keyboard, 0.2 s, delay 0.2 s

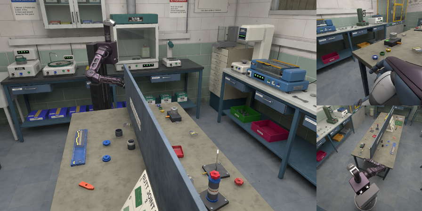R -210 715 1974, 49 71 51, 73 -1 -68, 46, tips 13 -1 105, 13 79 105, 5 36 62, -9 34 55, -18 33 50. Base. Camera 812, 0 40 92, 100 1 0

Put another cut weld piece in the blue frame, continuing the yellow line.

B 53 37 -4.2
